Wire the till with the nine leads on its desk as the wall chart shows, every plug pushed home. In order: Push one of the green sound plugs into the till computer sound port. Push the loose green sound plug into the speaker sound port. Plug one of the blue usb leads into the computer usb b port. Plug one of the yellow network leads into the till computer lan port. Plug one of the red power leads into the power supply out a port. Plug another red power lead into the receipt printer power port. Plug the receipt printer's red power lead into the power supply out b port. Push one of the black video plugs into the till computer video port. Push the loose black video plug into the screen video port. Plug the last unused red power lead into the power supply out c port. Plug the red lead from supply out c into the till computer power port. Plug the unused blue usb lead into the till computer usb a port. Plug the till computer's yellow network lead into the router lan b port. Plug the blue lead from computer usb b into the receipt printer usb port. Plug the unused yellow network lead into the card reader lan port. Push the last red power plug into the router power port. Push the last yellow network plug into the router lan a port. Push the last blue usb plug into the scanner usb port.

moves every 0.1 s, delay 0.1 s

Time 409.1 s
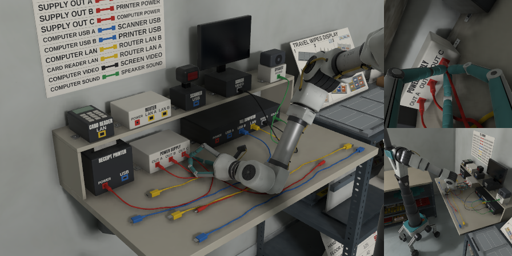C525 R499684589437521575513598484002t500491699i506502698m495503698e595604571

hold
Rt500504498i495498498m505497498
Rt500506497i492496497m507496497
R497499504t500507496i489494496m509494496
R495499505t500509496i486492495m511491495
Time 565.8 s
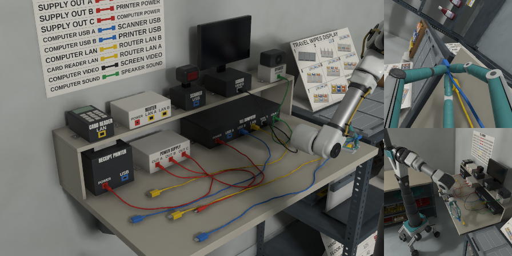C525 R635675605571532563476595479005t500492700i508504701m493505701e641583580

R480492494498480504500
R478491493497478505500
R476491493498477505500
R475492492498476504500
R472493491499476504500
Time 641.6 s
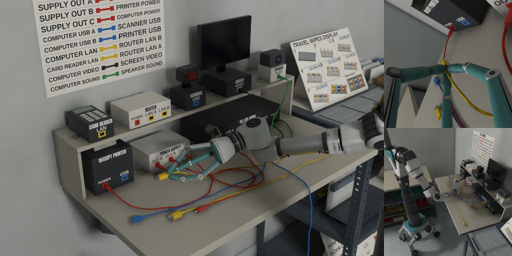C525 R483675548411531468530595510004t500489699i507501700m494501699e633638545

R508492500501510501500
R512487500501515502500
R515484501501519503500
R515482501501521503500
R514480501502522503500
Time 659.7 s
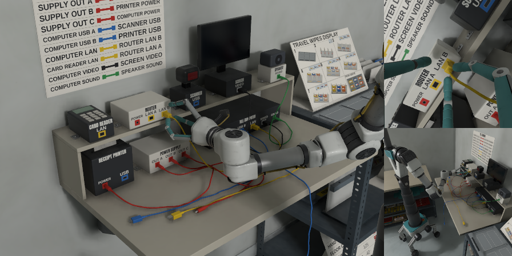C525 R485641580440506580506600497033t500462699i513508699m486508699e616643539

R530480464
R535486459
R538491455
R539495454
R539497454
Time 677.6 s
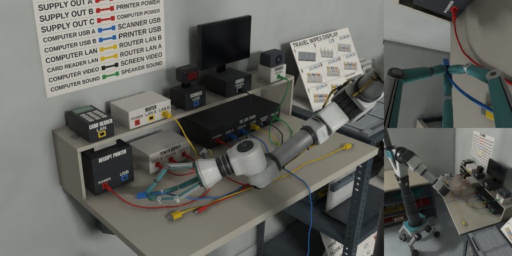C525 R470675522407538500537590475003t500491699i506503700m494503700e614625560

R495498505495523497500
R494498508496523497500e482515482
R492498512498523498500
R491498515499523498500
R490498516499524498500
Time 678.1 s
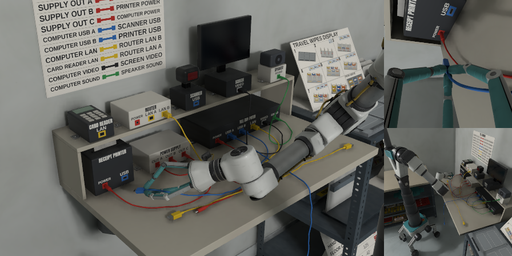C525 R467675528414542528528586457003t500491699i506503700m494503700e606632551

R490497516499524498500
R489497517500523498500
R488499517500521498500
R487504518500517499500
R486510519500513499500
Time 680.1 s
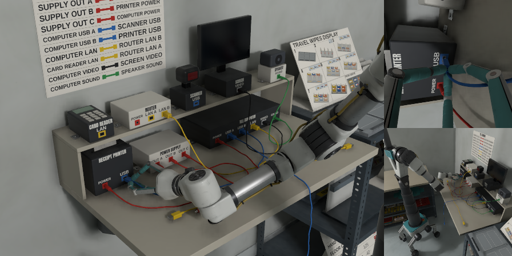C525 R455682549430533563494586449003t500491699i506503700m494503700e588639534

hold
hold
hold
hold
R501498500
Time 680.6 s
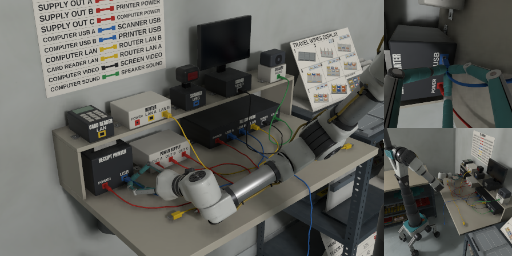C525 R454682549430533563494586449003t500491699i506503700m494503700e588639534

R501498502
R500498502
R499498502
R498498501
R498499501
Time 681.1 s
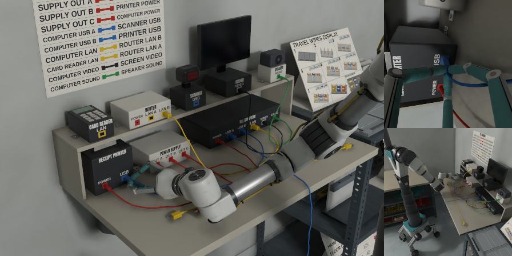C525 R454682551430533563494586449003t500491699i506503700m494503700e588639534

R498499502
hold
R499499502t500500501i500499500m501500500
Rt500501501m502499500
Ri499499499
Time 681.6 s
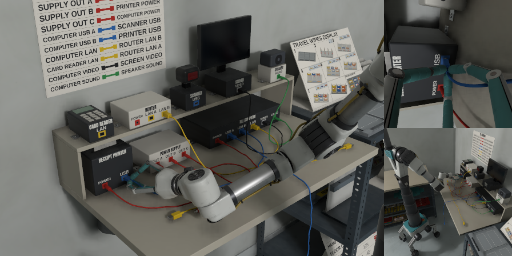C525 R454682551430533563494586449004t500491700i507504700m493504700e587639534

Ri497498498m503497498
Rt500501500i495497498m504496498
R499499501501500499500i494496498m505494497
R499500500505500496500
R499501500510500492500
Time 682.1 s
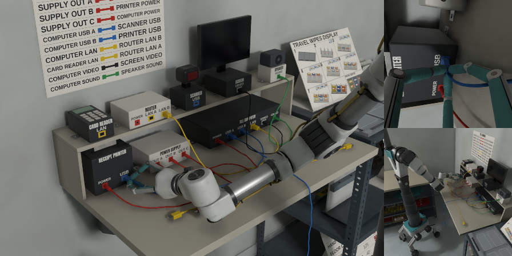C525 R454682551430533564495587450003t500491700i506503700m493503700e587639534

R498503499514500489500
R498503499515500488500
R498503499516500488500t500502499i499500500m503501500
R499503500515500489500t500503498i498499500m504501500
R499501500510501492500t500503497m505501499
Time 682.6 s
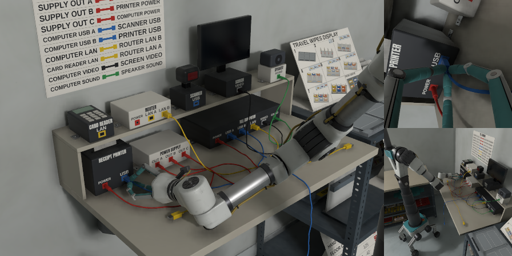C525 R454684551435530570509594468004t500491700i507505700m493504700e583639531

R499499500505501496500i496496498m506499498
Rt500501499i494494497m507496497
R500498501t500500501i493493496m508494496
hold
hold
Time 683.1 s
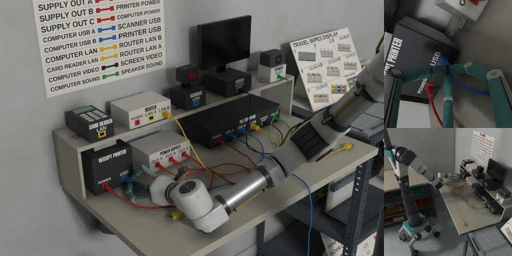C525 R454684551437529572514596474004t500490699i507504700m494503699e580639529

Rt500502501i497499499m501499500
Rt500503501i496499499m502499501
Rt500504501i495499499
Ri494496498m504498500
Ri493494497m506496498
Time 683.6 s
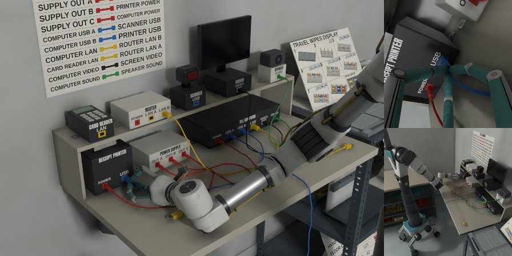C525 R454684551437529572514596474004t500493700i507506701m493505701e580639529

Rt500500499i492491496m507494497
Rt500497498i492489495m507493496
hold
hold
Rt500505500i498502500m503503499
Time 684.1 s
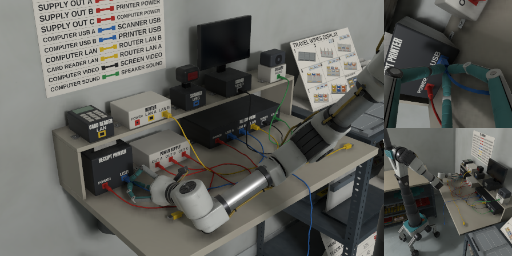C525 R454684551437529572514595474005t500488699i507502699m493501699e581639529

Rt500504501i497503500m504505500
Ri497505501m505506500
Rt500504501i496501500m506503500
Ri495497499m506499499
Rt500501500i493491497m506493498
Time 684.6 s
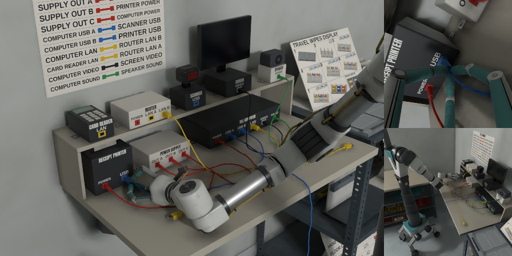C525 R454684551437529572514596474006t500493700i507509701m494509701e580638529

hold
R499499502t500497498i498494497m500493498
R498499504t500496498i499493497m501492497
R497498506i500493497m500491497
R497498506t500501499i498493498m503491498
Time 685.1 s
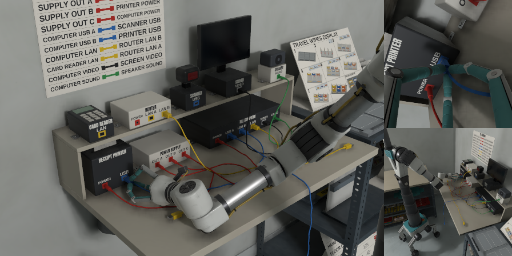C525 R454684551437529572514596474006t500488699i507503699m493503699e580638529

R497498506t500505499i497495498m504493498
Rt500505501i495496499m503496499
hold
hold
Rt500506499i499500500
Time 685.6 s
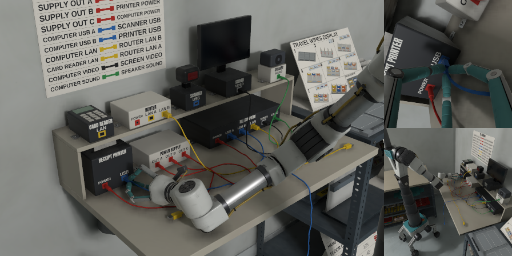C525 R453684551437529572514596474006t500488700i506504700m492502699e580638529

Rt500509498i499499500
R498499505t500511497
R498500505t500510497i498495499
R498500506t500508497i497491498
R497499506t500505498i497488497
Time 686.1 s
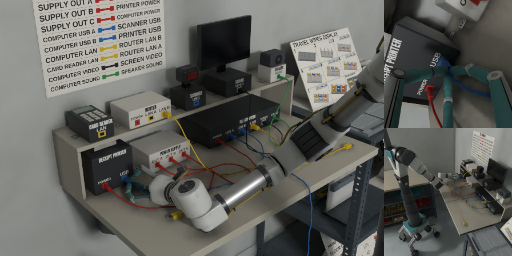C525 R453684552437529572514595474005t500494699i506507700m491505700e580638529

R497498507
R496498508
Rt500497501
Rt500495502
Rt500494503
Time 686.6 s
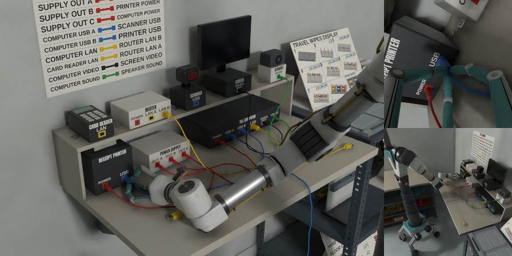C525 R453685552437529572515595474006t500489700i506505700m491504699e580638529

Ri497491498m504494499
Rt500504500i497496499m503497500
Rt500510498m502499500
hold
R497497506
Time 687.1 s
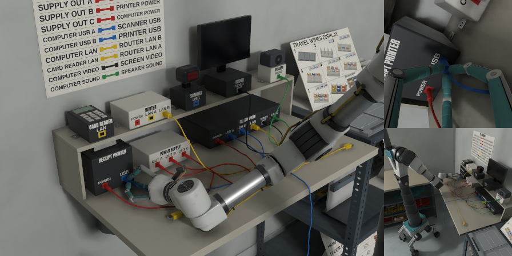C525 R452685553437529572514595474006t500488702i506504700m491503699e580638529

R497498507t500503497
R497498507t500502498m503496499
Ri498494499m502496499
Rt500505497i499495499
Rt500508497i499495500
R497497506t500510497
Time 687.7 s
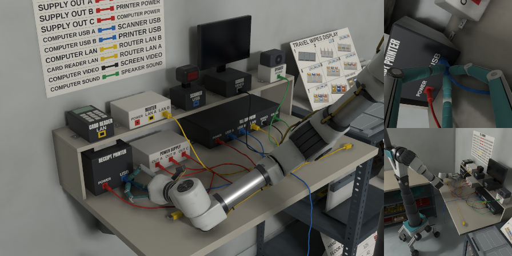C525 R452685553437529572515595474007t500489700i506505699m491504698e579638529

hold
R498498504
R499499502t500501501
R500499500
R501499498t500503501
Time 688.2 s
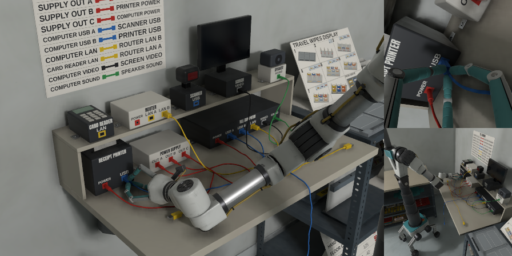C525 R452685553437529572514595474007t500489701i506505700m491504699e579638529

Rt500506499
Rt500508497
Ri498495499m503498499
hold
hold
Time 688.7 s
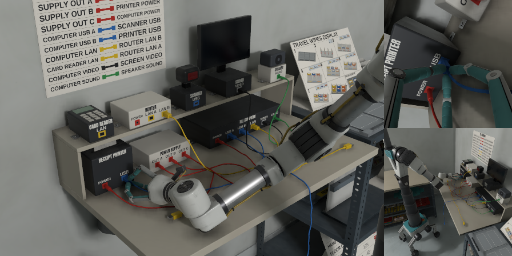C525 R452685552437529572514596474006t500490700i506505700m491503699e579638529

Rt500495499i506503500m494503500
Rt500496499i505502499
Rt500496499m494503500
Rt500494499i505503500m499502500
Rt500493500i503501500m501501500
Rt500492500
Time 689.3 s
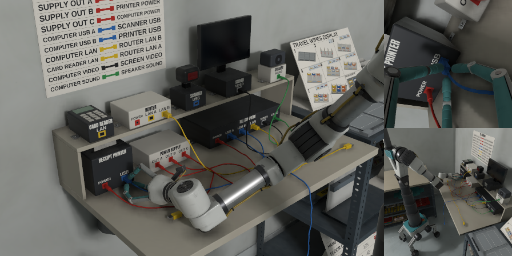C525 R452685553437529572514596474018t500484699i511508700m485507699e579638529

Rt500491501i500499500
Rt500491501
Rt500491501
Rt500492500
Rt500492500
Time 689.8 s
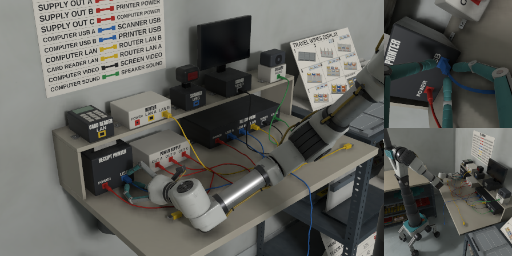C525 R452685553437529572514596474028t500470700i513508700m486507699e579638529

Rt500493500
Rt500495500
R502497498
R505490494
R510483488e507499508
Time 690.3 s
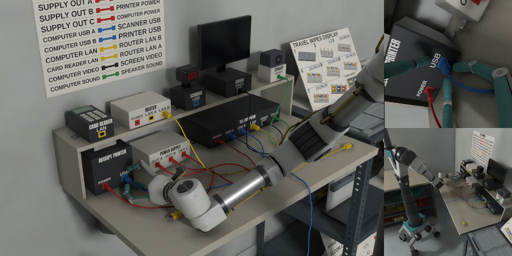C525 R452684552437529572514596474035t500460700i513508700m486507699e579638529

R517477479
R524476472
R530476465
R533475461
R535475458
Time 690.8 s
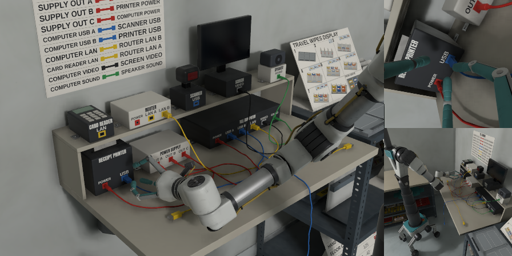C525 R462675542437529572514595474035t500460700i513508700m486507699e586640531

R535475458
R535475457
R535475458
R533477461
R529480465e506506491
